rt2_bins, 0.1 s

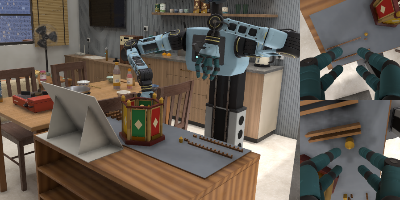R 344 -183 57, 4 23 -97, -98 18 0, 29, tips 18 -22 131, 19 23 131, -19 22 131, -19 -23 131. L 409 186 334, 16 -6 -98, -35 -94 0, 24, tips 19 20 131, 19 -20 131, -19 -20 131, -19 20 131. Base. Camera 1582 962 590, -71 -66 -25, -68 73 2

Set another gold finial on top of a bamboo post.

0 128 128 125 129 128 129 190 128 128 128 128 128 128 128 128 128 128 128 128 128 128 128 128 128 128 201 128 128 128 128 128 128 128 128 128 128 128 128 128 128 128
